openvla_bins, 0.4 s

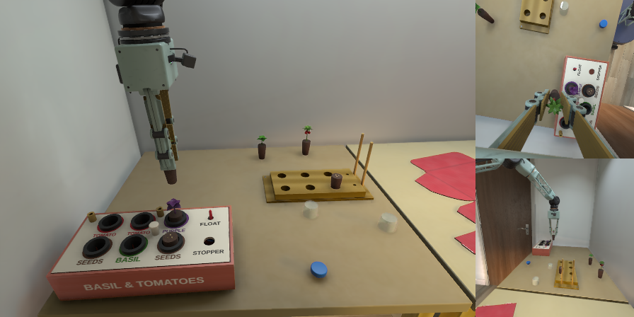R -158 -6 602, 4 87 49, 5 48 -87, 33. Base. Camera 487, -4 -87 -48

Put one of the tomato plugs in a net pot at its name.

88 160 93 128 128 128 44 128 128 128
